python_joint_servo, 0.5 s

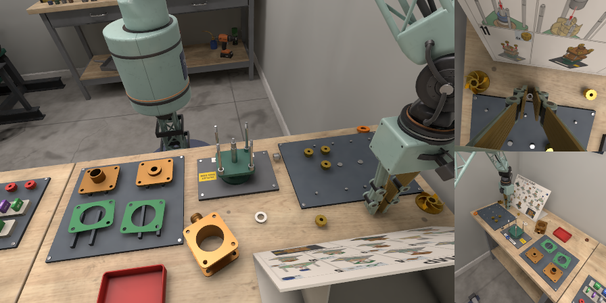R joints 54 64 70 0 45 36, 602 -787 17, 0 0 -100, -100 0 0, 15. Torso joints 243. Camera 234 -1087 563, 4 70 -71, 99 -12 -7
arm.servo_j([0.941, 1.125, 1.223, -0.005, 0.791, 0.636])
arm.gripper.move(0.015)
torso.move(0.243)

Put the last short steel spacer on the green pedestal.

arm.servo_j([0.945, 1.060, 1.261, -0.004, 0.817, 0.609])
arm.gripper.move(0.008)
